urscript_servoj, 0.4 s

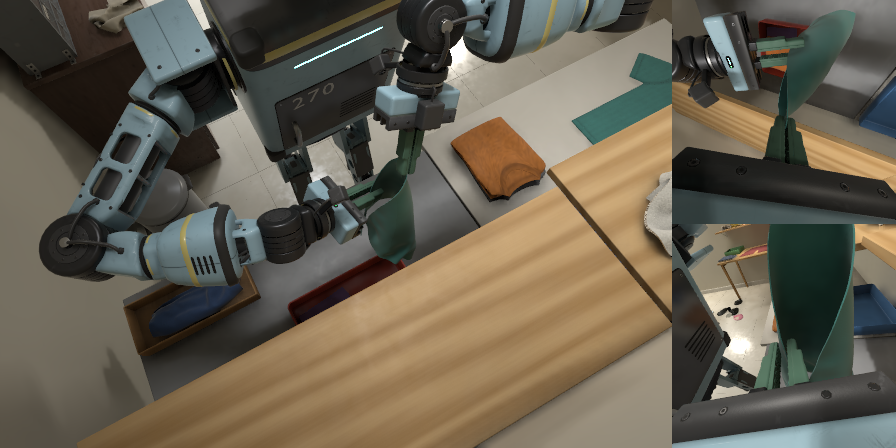R joints 92 57 -89 128 130 -35 -55, 319 -45 346, -15 90 -41, 99 16 0, 10. L joints 120 23 -75 123 87 -84 -82, 359 -12 472, 42 -34 -84, 15 94 -30, 2. Torso joints 500. Base. Camera 610 -234 1045, -35 13 -93, 47 88 -6
servoj([1.6039, 0.9920, -1.5446, 2.2372, 2.2706, -0.6075, -0.9670]) # right
rq_move(231) # right
servoj([2.1024, 0.4095, -1.3121, 2.1507, 1.5213, -1.4700, -1.4244]) # left
rq_move(251) # left
set_torso([0.500])
set_base([0.000, 0.000, 0.0000])

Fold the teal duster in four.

servoj([2.1023, 0.4097, -1.3119, 2.1508, 1.5213, -1.4696, -1.4253]) # left
rq_move(249) # left
